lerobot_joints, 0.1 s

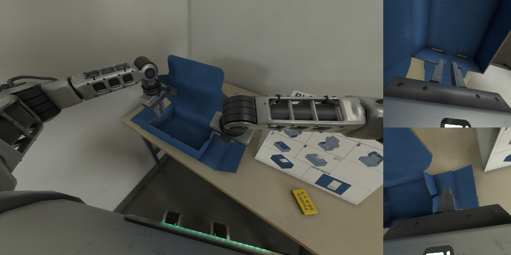R joints 80 24 -95 120 55 -95 117, 390 -56 920, 40 -8 -91, -34 -94 -6, 0. L joints 67 46 -75 90 73 -85 -68, 494 240 879, 6 -2 -100, -94 34 -7, 19. Torso joints 426. Base. Head 12 52. Camera 111 14 1293, 61 13 -78, 20 -98 0
{"right_j1.pos": 80.1, "right_j2.pos": 24.2, "right_j3.pos": -94.9, "right_j4.pos": 120.5, "right_j5.pos": 55.0, "right_j6.pos": -94.6, "right_j7.pos": 117.1, "right_grip.pos": 0, "left_j1.pos": 67.0, "left_j2.pos": 45.9, "left_j3.pos": -74.5, "left_j4.pos": 89.7, "left_j5.pos": 72.8, "left_j6.pos": -85.1, "left_j7.pos": -67.9, "left_grip.pos": 18, "t1.pos": 425.9, "forward.pos": 0.0, "left.pos": 0.0, "turn_left.pos": 0.0, "pan.pos": 11.8, "tilt.pos": 51.6}

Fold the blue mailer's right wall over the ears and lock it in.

{"right_j1.pos": 79.6, "right_j2.pos": 32.1, "right_j3.pos": -98.6, "right_j4.pos": 128.0, "right_j5.pos": 51.5, "right_j6.pos": -94.3, "right_j7.pos": 117.7, "right_grip.pos": 0, "left_j1.pos": 65.6, "left_j2.pos": 45.1, "left_j3.pos": -75.5, "left_j4.pos": 87.7, "left_j5.pos": 72.6, "left_j6.pos": -84.1, "left_j7.pos": -68.8, "left_grip.pos": 20, "t1.pos": 424.7, "forward.pos": 0.1, "left.pos": 0.2, "turn_left.pos": 0.0, "pan.pos": 11.8, "tilt.pos": 51.5}
